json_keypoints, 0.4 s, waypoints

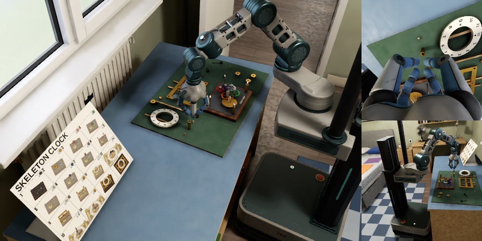R 496 251 104, -1 -1 -100, 48 -88 0, 21, tips 0 -20 157, 20 0 158, 0 20 158, -20 0 157. Base. Camera -13 1253 1139, 35 -62 -70, -87 -49 0
{"arm": {"points": [497.2, 252.3, 223.6, 486.4, 269.3, 103.5, 506.1, 233.2, 103.7], "thumb": [0.0, -20.0, 157.2], "index": [20.3, 0.0, 157.8], "middle": [0.0, 20.1, 157.6], "ring": [-20.3, 0.0, 157.1]}, "base": [0.0, 0.0, 0.000]}

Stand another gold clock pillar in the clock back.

{"arm": {"points": [501.2, 257.3, 222.9, 491.3, 274.7, 102.9, 510.9, 238.9, 103.0], "thumb": [0.0, -19.5, 157.2], "index": [20.1, 0.0, 157.9], "middle": [0.0, 20.0, 157.7], "ring": [-19.6, 0.0, 157.0]}, "base": [0.0, 0.0, 0.001]}
